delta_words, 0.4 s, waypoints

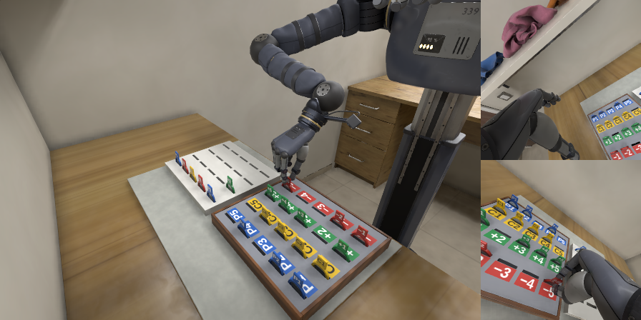R 112 387 532, -5 100 -3, -88 -6 -47, 4, tips 15 32 125, 16 57 127, 7 45 65, -10 42 57, -22 41 52. L 181 -4 312, 0 100 0, 78 0 63, 96, tips 15 12 123, 21 -106 124, 4 -106 125, -13 -107 122, -28 -104 102. Base. Camera 1325, -1 53 85, 100 3 0

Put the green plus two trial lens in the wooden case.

R left 38 up 33 away 4 ccw 1 tipleft 1 open 4t500498500i500507499m500498509r500498507l500498503 L right 0 B501500500
